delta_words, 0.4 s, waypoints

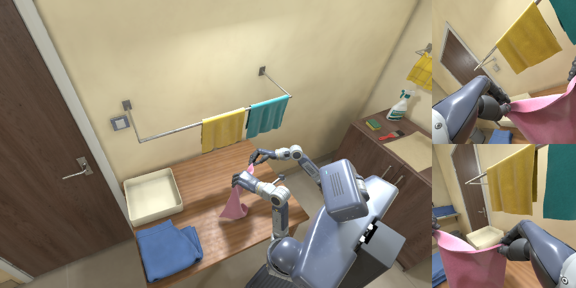R 192 1061 875, -70 60 -40, -67 -36 65, 0, tips 17 43 125, 21 55 127, 4 50 127, -13 47 121, -28 49 109. L 104 995 717, -45 81 38, 63 59 -51, 1, tips 16 -38 124, 22 -53 126, 4 -54 126, -12 -47 122, -28 -49 109. Base. Camera 2159, 0 72 70, 100 0 0

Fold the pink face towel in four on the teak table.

R left 2 up 34 away 5 tipaway 12 tipright 2t503539478i498475488m501487493r500500500l500500500 L up 15 near 5 close 1t505461479i497525488m500511494r500500500l500500500 B500500500
